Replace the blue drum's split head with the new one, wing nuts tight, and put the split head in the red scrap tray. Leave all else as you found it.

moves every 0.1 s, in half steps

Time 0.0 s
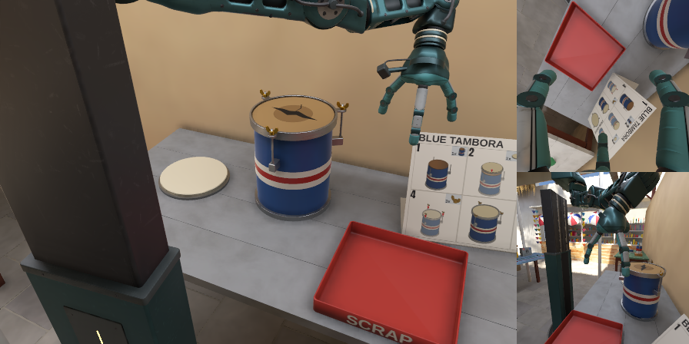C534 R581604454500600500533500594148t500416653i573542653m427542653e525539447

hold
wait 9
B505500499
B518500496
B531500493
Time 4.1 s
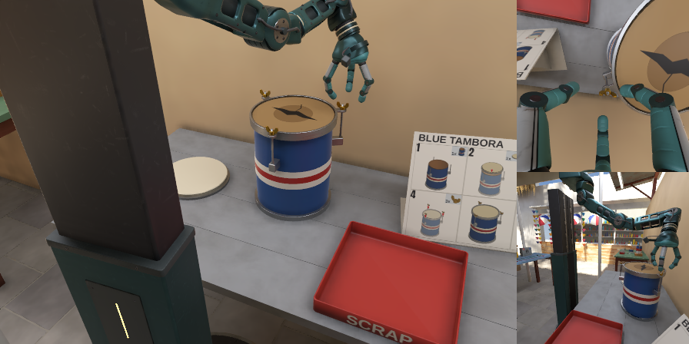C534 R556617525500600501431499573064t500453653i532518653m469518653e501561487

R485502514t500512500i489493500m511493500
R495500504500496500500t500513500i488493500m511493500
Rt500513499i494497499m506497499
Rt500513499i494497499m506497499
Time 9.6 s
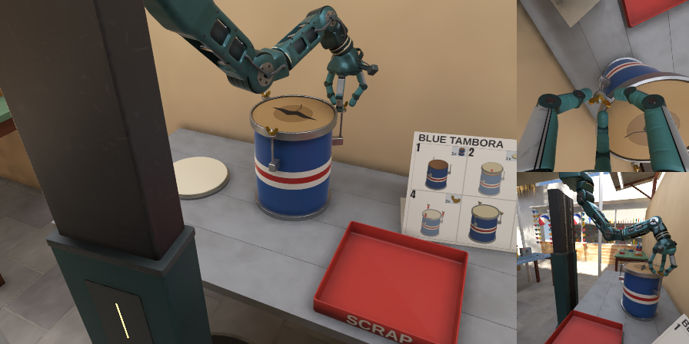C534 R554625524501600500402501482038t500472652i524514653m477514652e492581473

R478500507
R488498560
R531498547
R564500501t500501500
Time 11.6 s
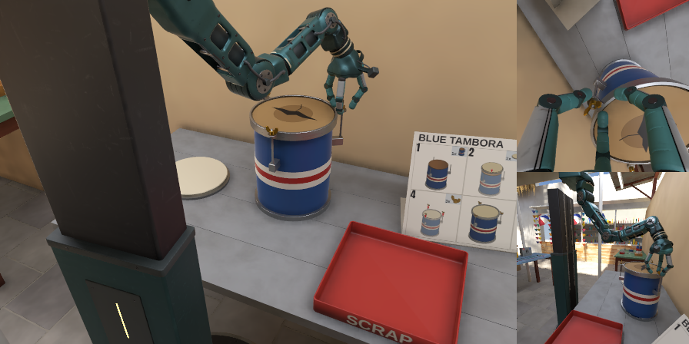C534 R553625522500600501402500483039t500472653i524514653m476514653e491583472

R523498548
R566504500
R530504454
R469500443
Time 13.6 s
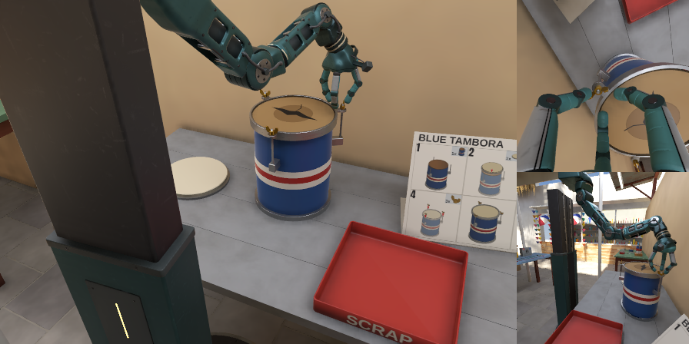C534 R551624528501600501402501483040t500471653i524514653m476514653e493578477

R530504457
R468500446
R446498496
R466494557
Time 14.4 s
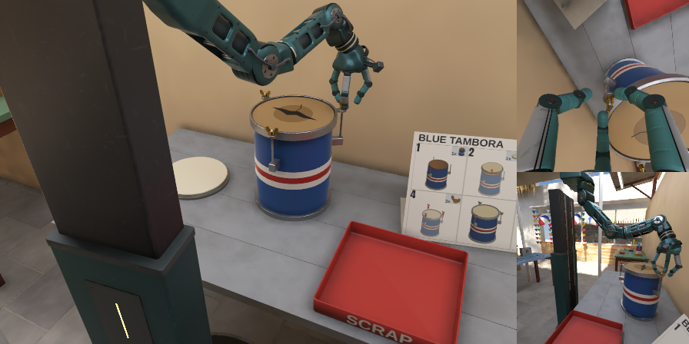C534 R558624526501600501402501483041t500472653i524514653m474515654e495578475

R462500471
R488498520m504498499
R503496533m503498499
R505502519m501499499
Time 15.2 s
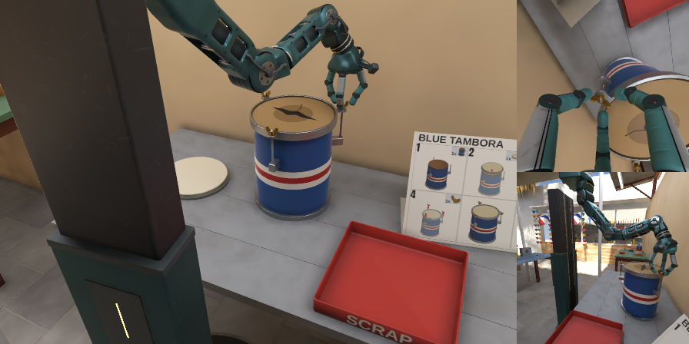C534 R555624525500600500402500483039t500472653i524514653m477513652e493580475

hold
R498500501
hold
hold
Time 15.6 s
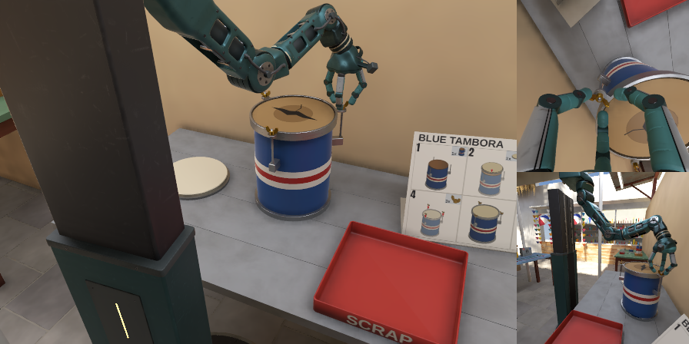C534 R554624525501600500402501483039t500472653i524514653m477513652e492580474

R497498500
hold
Rt500501499
hold
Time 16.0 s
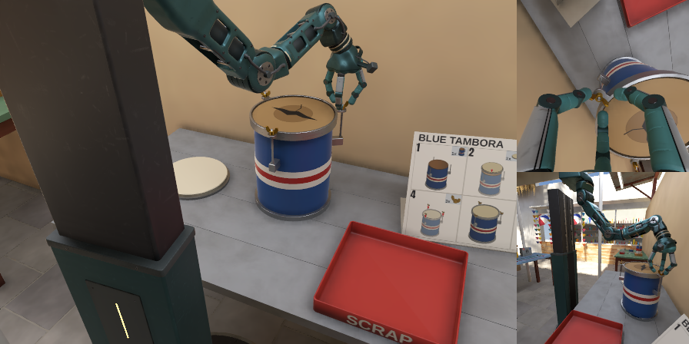C534 R554623525501600501402501483039t500471653i524514653m477513652e492580474

R500500500
hold
hold
Rt500502500
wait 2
R501502502
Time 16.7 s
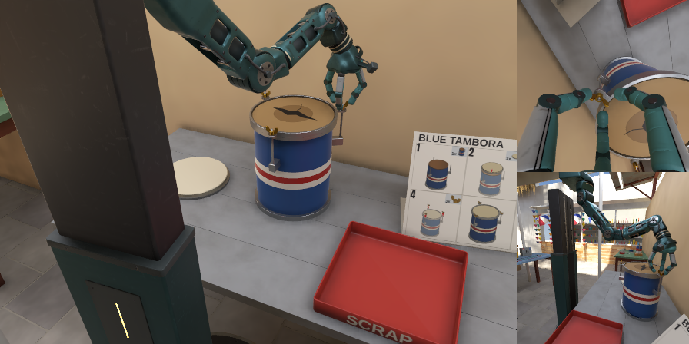C534 R554623525501600500402501483039t500472653i524514653m477513652e492580474

R501502502
hold
hold
R495506481
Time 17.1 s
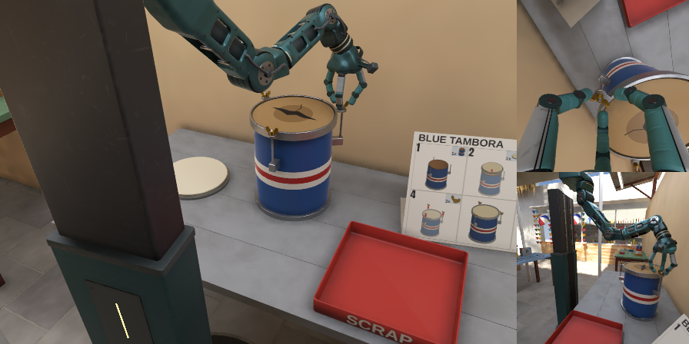C534 R554624525501600501402501482038t500473653i524514653m477514652e493580475

R488510471498500501500
R483508514
R491500563t500499500
R531500547
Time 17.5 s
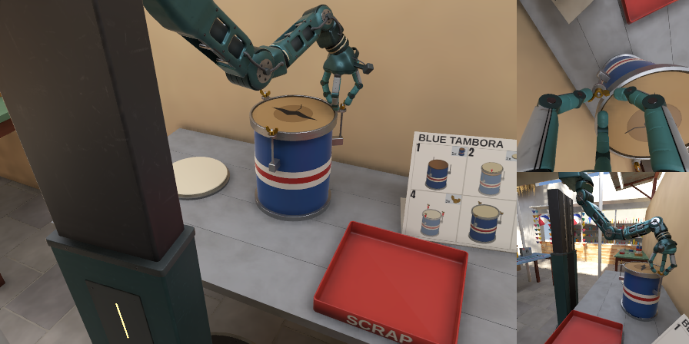C534 R552625527500600500402500483038t500473653i524514653m477514652e492579476

R563500499
R526500455
R467498445
R448500498
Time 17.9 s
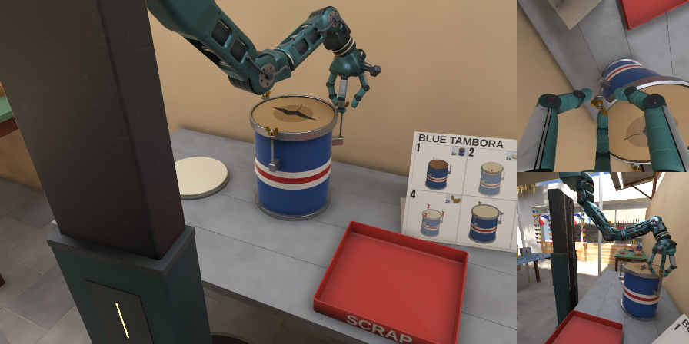C534 R554625523500600500401500483039t500472652i524514653m476514652e493581473

R469500555
R526498546
R564500501
R528502455
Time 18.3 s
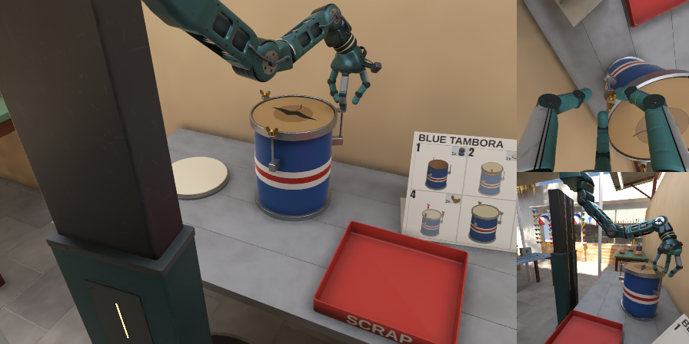C534 R559625528500600499402500483040t500472652i525514653m476514652e496575478

R470500445
R448498498
R468498553
R524496547
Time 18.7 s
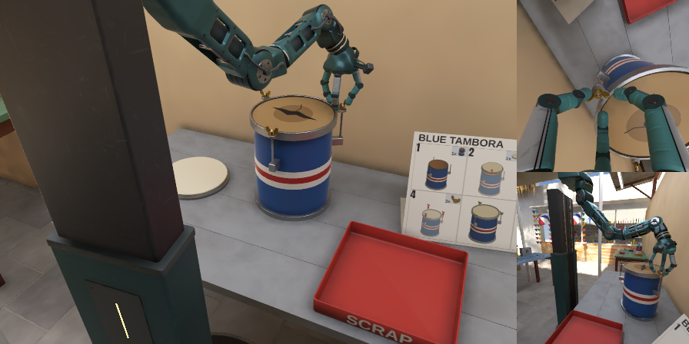C534 R552625529500600500402500483040t500471653i524514653m476514652e492579476

R562500502
R530502457
R470500445
R449500497
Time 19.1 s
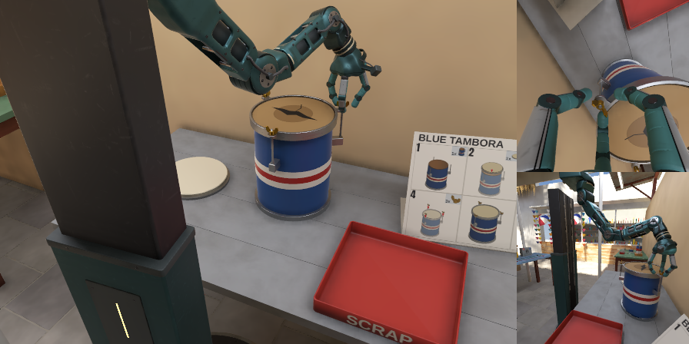C534 R554625523500600500401500483040t500472652i524514653m475514652e493580473

R468498553
R523496548
R562500502
R530504457
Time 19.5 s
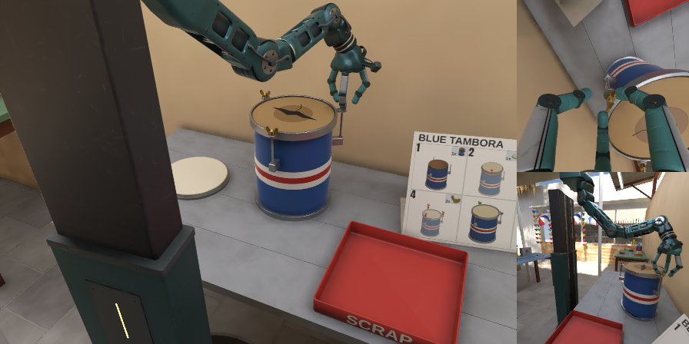C534 R559625528500600499401500483040t500472652i525514653m476514652e496575478

R471500444
R448498495
R466496554
R523498548
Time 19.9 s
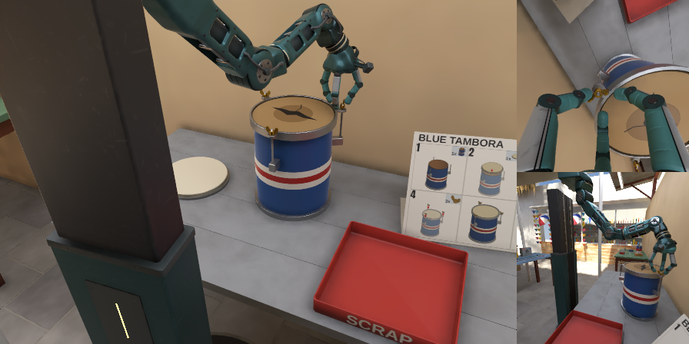C534 R552624529500600500402500482039t500472652i524514653m476514652e492579476

R564504501
R530504454
R469498443
R446496496
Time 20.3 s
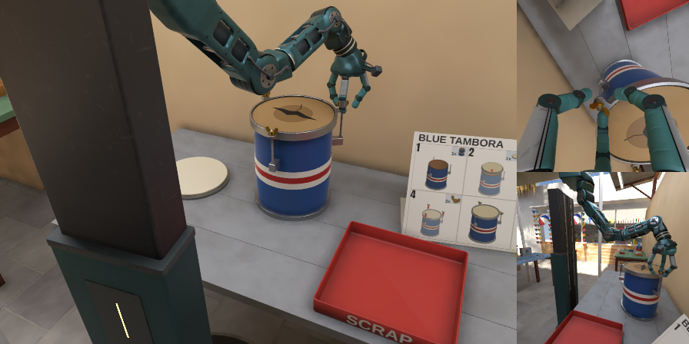C534 R555625522500600500401500483039t500472652i524514653m476514652e493581473

R466494557
R523498548
R564504501
R530506454
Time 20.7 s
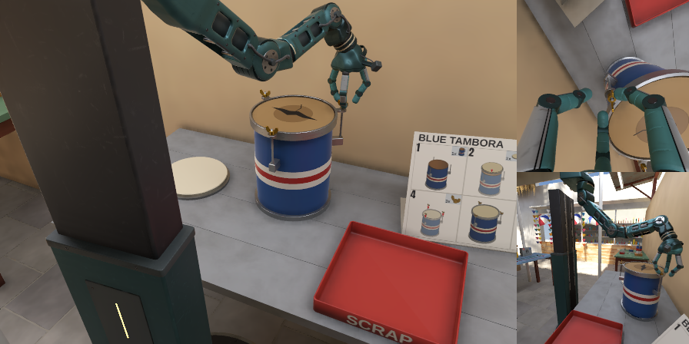C534 R559624528500600499402500483039t500472652i524514653m476514652e496575478

R469500438
R460498475
R488494524
R504498538
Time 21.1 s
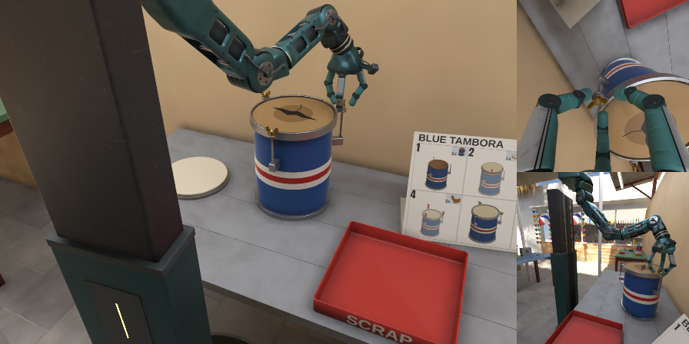C534 R554624524500600500402500482039t500472652i524514653m476514652e493580474

hold
hold
hold
hold
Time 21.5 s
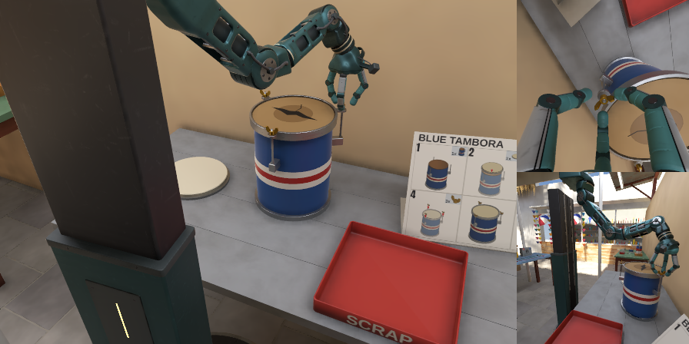C534 R555625526500600500402500483039t500472652i524514653m476514652e493578476

hold
hold
R498500501
hold
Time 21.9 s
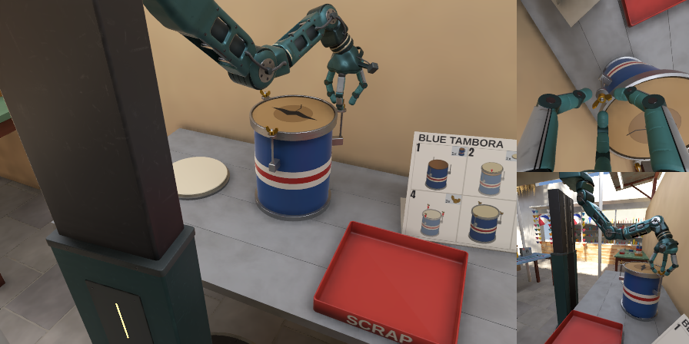C534 R555624526500600500402500483039t500472652i524514653m476514652e493579475

hold
hold
hold
hold
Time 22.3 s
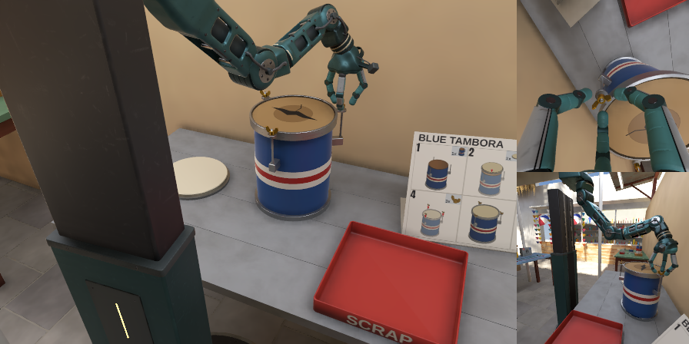C534 R555624526500600500402500483039t500472652i524514653m476514652e493579475

hold
hold
hold
hold
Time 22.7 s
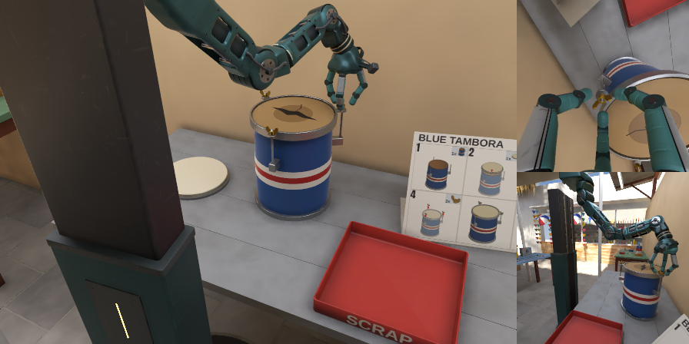C534 R555624526500600500402500483039t500472652i524514653m476514652e493579475

hold
hold
hold
R501502502
R502502503
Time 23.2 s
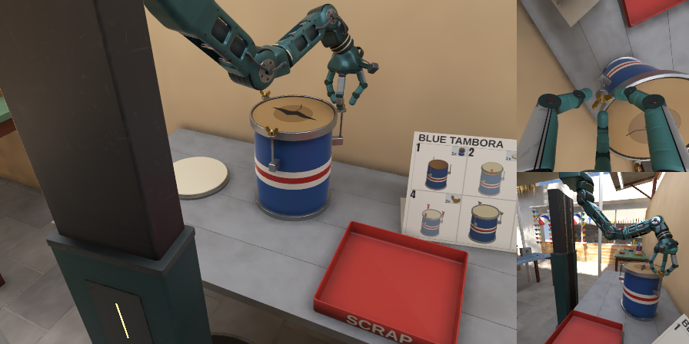C534 R555624526500600500402500483039t500472652i524514653m476514652e493579475

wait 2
R500500500
hold
R500500500500504500500t500501500
R500502500500516500500
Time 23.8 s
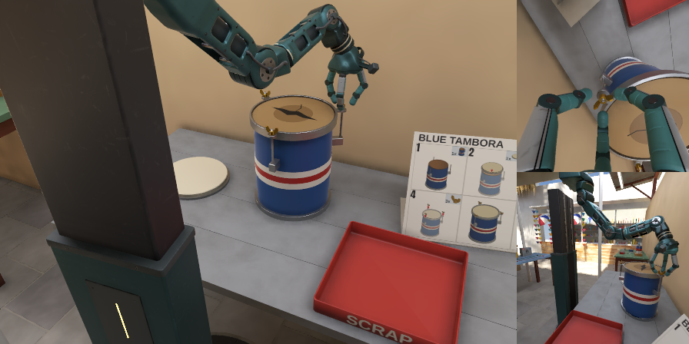C534 R555625526500600500401500484039t500472652i524514653m476514652e494578476

R500502500500526500500i498499500m501499500
R500502500500534500500t500504498i493496497m506497498
R500504500500536500500t500501500i499500500m499500500
R500504500500536500500t500503499i496498499m503498499
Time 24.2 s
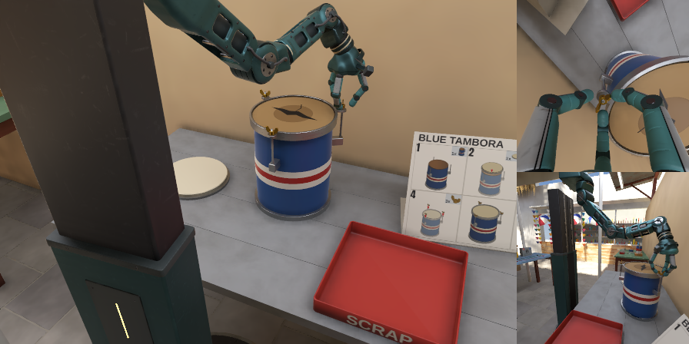C534 R555625526500600500400500503033t500475651i521512651m479512651e494576478

R500502500500534500500t500505499i494497498m506497498
R499502498500530500500t500499501i501501501m499501501
R499502498500522500500t500498501m498501501
hold
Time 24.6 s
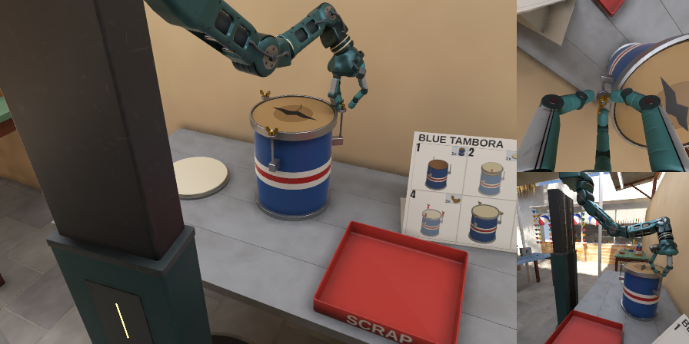C534 R555626526500600500404500528031t500476652i520512652m479512652e495573481

Rm499501501
Rt500501500i499499500m500500501
Rt500504500i495497500m503498500
Rm504498500
Rt500504500i495497500m504497500
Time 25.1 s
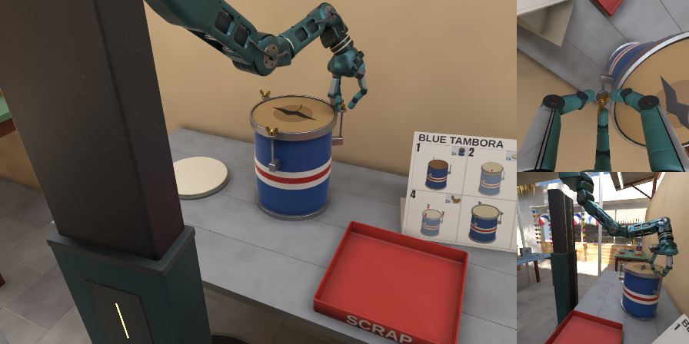C534 R555626526500600500404500529027t500478652i518511653m480511652e495573481

Rt500504500i495497500m504498500
Rt500504500i495497500m504498500
Rt500504500i495497500m504497500
Rt500504500i495497500m505497500
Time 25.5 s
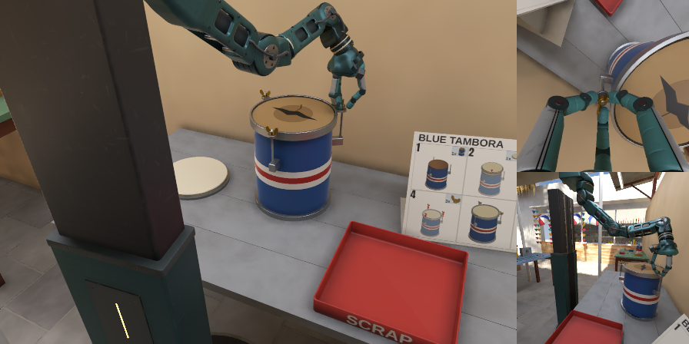C534 R555626526500600500404500529017t500483652i513508653m484509653e495573481

Rt500504500i500500499m500500499
Rt500504500m499501499
Rt500502499i495497498m504498498
Rt500504498i490494496m509495497
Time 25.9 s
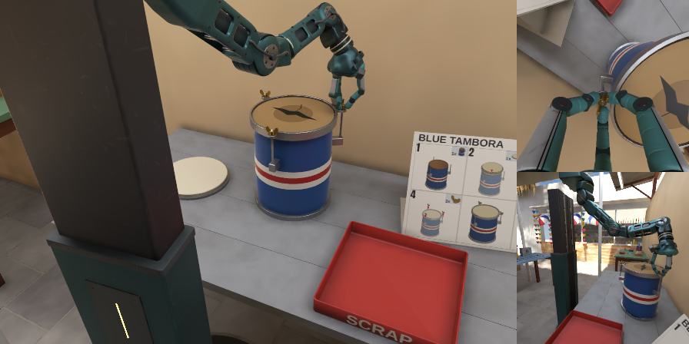C534 R555626526500600500404500529015t500486653i513507652m485509652e495573481

Rt500507496i486492493m514492494
Rt500508496
Ri489494494m509495495
Rm508495496
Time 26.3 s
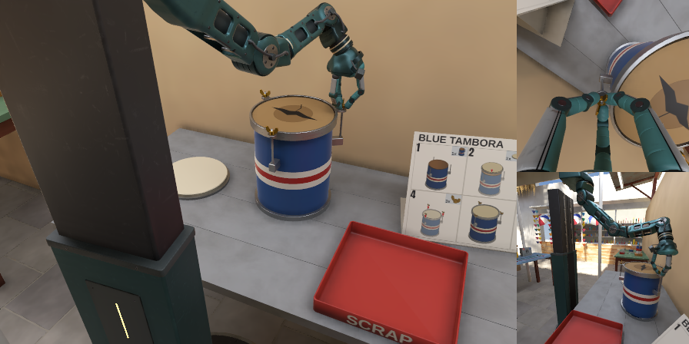C534 R555626526500600500404500528009t500485652i510506652m489506651e495573481

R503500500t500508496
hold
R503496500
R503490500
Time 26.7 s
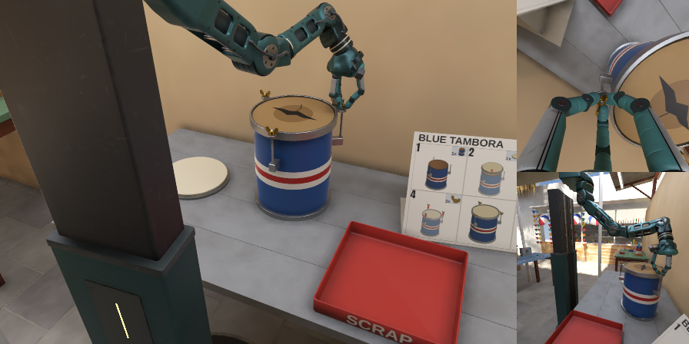C534 R555626526500600500404500528009t500486652i510506652m489507652e495573481

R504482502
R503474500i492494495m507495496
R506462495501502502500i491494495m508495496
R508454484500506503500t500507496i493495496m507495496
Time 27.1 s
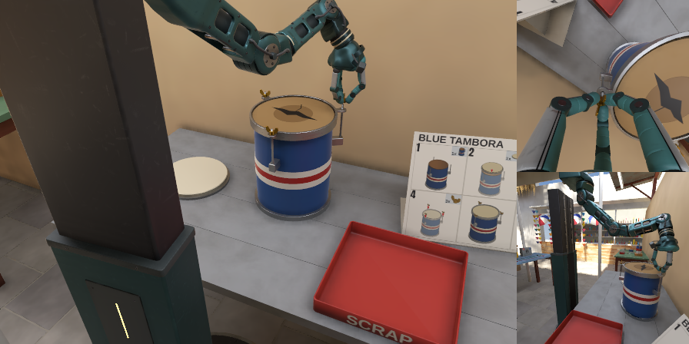C534 R555621526499600501404499529009t500486652i508505651m488507652e496572481

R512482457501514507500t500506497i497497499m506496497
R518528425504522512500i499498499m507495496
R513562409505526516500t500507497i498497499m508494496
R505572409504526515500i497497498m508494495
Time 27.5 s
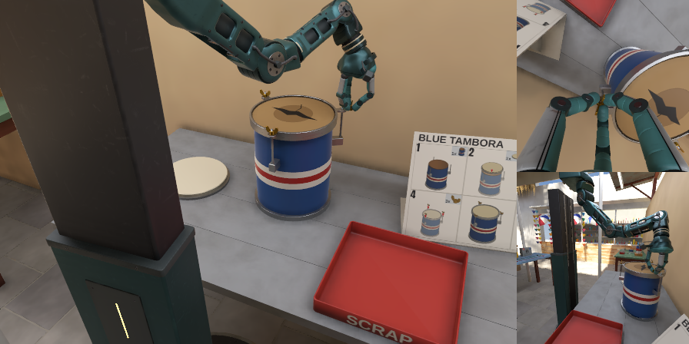C534 R558624512492600503410491542009t500486652i508504651m488507652e499576474

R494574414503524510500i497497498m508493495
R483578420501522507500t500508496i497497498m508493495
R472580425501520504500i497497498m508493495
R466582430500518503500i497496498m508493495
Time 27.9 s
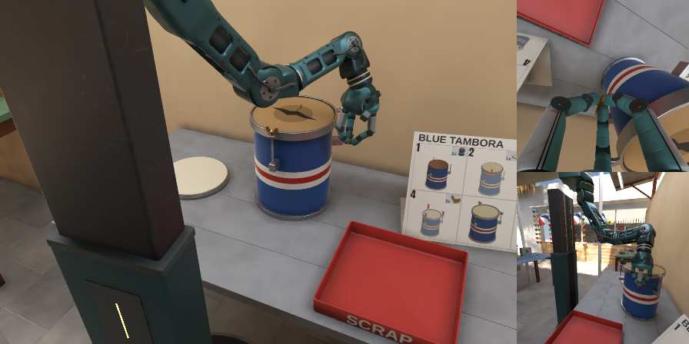C534 R556638497486599506418485555008t500486652i508504651m488507652e495585462

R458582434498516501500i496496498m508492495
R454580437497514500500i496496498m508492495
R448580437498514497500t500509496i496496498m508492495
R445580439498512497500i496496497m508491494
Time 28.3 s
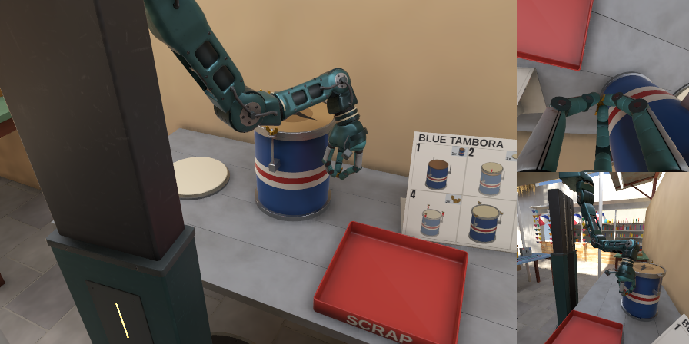C534 R547656483487599507425485564008t500486652i508504652m488507652e484594452

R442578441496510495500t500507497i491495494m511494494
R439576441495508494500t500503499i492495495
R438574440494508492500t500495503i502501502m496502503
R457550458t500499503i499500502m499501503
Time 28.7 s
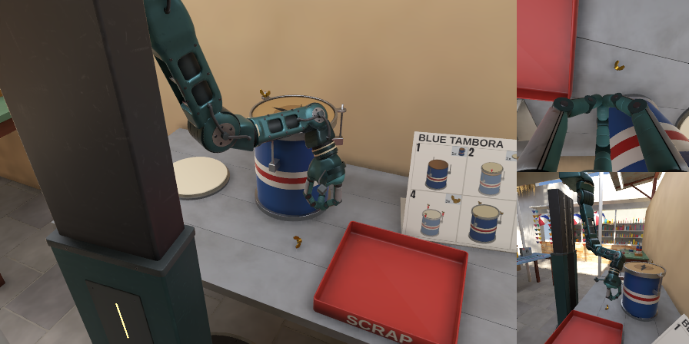C534 R533675468492600505430491571000t500490650i506504651m492504650e471600443

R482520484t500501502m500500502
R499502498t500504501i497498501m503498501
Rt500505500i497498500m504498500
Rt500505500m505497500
